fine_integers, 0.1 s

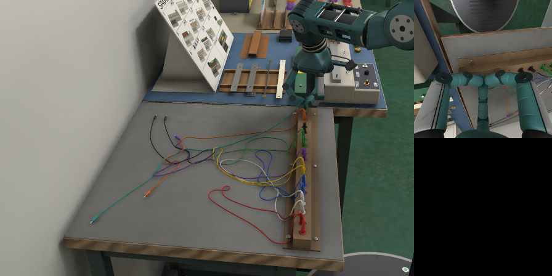R 254 -167 39, 12 19 -97, 55 80 23, 6, tips 0 -9 135, 11 6 136, -11 6 136. Base. Camera 289 978 677, 16 -83 -54, -99 -16 -6
25385,-16676,3944,9038,29254,3368,614,0,-912,13523,1080,623,13571,-1085,626,13597,0,0,0

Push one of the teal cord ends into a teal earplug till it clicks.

25439,-16800,4306,9261,29972,296,787,0,-712,13623,1180,723,13571,-1185,626,13597,2,0,5
